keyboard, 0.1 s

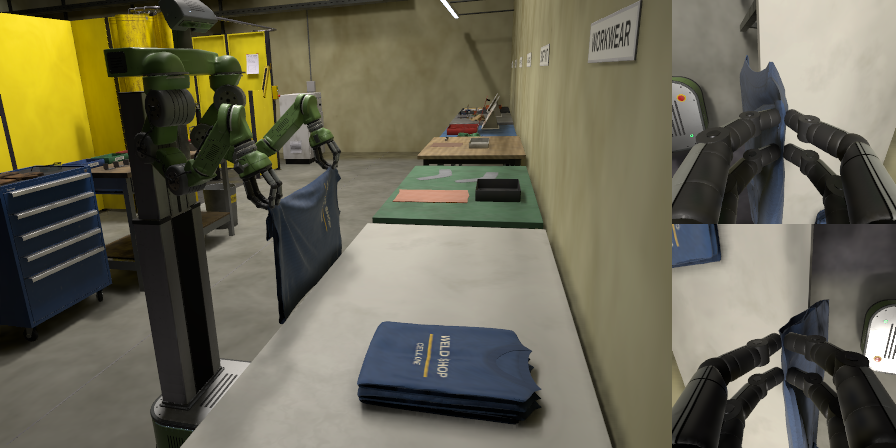R -199 329 1379, 36 93 -10, -89 37 27, 0, tips 18 -8 147, 18 7 146, -18 8 147, -18 -7 148. L -30 329 1952, 36 93 -10, 89 -37 -27, 0, tips 18 6 146, 18 -10 146, -18 -10 146, -18 6 147. Base. Camera 1448, -1 28 96, 100 5 0

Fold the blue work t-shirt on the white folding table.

R> f10 L> f10 x1
